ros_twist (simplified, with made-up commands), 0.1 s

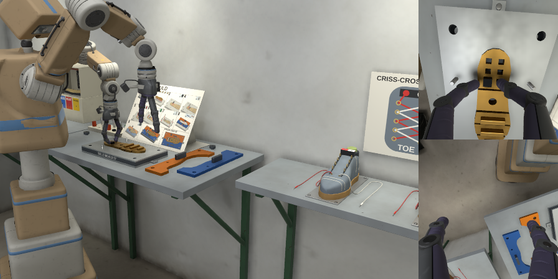R 327 -345 255, 0 0 -100, 0 100 0, 126, tips 0 -74 146, 0 74 147. L 350 199 57, -1 0 -100, 86 51 -1, 27, tips 0 22 146, 0 -22 146. Base. Camera -139 -1639 593, 45 85 -28, 88 -47 0

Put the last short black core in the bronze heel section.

right_twist: {linear: {x: 0.001, y: -0.004, z: -0.001}, angular: {x: 0.00, y: 0.00, z: 0.00}}
right_gripper: {position: 0.126}
right_thumb: {thumb_x: 0.000, thumb_y: 0.000, thumb_z: 0.000}
right_index: {index_x: 0.000, index_y: 0.000, index_z: 0.000}
left_twist: {linear: {x: 0.036, y: 0.113, z: 0.068}, angular: {x: 0.00, y: 0.00, z: -0.15}}
left_gripper: {position: 0.027}
left_thumb: {thumb_x: 0.000, thumb_y: 0.000, thumb_z: 0.000}
left_index: {index_x: 0.000, index_y: 0.000, index_z: 0.000}
cmd_vel: {linear: {x: 0.000, y: 0.000}, angular: {z: 0.00}}
